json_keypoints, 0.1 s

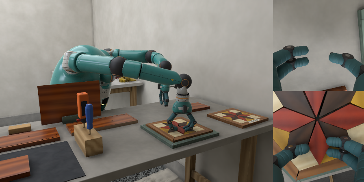R 647 -289 26, -2 -1 -100, 92 38 -3, 29, tips 0 -25 130, 12 21 131, -12 22 131. L 520 -5 62, -1 -1 -100, 39 -92 1, 35, tips 0 27 130, 12 -25 131, -12 -25 131. Base. Camera 733 -1298 432, -28 94 -21, 96 28 -1
{"right": {"points": [649.6, -288.0, 145.6, 624.1, -298.6, 26.3, 669.5, -279.8, 25.1], "thumb": [0.0, -24.7, 129.9], "index": [11.5, 21.5, 130.8], "middle": [-11.5, 21.7, 130.9]}, "left": {"points": [520.9, -3.3, 182.3, 530.9, -30.1, 62.6, 509.5, 20.7, 62.1], "thumb": [0.0, 27.1, 130.2], "index": [11.5, -25.1, 130.7], "middle": [-11.5, -25.1, 131.1]}, "base": [0.0, 0.0, 0.000]}

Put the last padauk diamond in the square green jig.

{"right": {"points": [649.9, -289.1, 146.6, 630.8, -297.3, 27.1, 663.0, -284.1, 26.2], "thumb": [0.0, -17.2, 125.9], "index": [11.5, 16.0, 128.8], "middle": [-11.5, 15.7, 128.4]}, "left": {"points": [521.1, -3.4, 182.2, 531.1, -30.3, 62.4, 509.5, 20.7, 61.9], "thumb": [0.0, 27.7, 130.1], "index": [11.5, -25.6, 130.6], "middle": [-11.5, -25.2, 131.0]}}
